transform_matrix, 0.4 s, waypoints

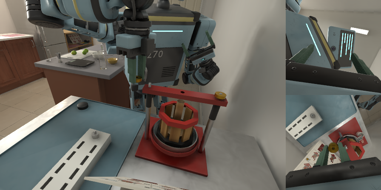R 428 -261 1172, 0 0 -100, -53 85 0, 29. L 193 113 1234, -18 -58 79, 57 59 56, 110. Base. Camera 803 -381 1337, -81 30 -50, 33 94 3
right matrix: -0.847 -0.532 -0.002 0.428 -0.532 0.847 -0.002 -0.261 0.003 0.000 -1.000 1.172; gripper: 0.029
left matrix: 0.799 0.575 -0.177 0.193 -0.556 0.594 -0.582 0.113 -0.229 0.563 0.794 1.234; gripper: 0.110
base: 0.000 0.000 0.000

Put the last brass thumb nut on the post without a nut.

right matrix: -0.743 -0.669 -0.002 0.427 -0.669 0.743 -0.001 -0.218 0.002 0.001 -1.000 1.174; gripper: 0.017
left matrix: 0.800 0.574 -0.176 0.194 -0.554 0.593 -0.585 0.113 -0.231 0.565 0.792 1.234
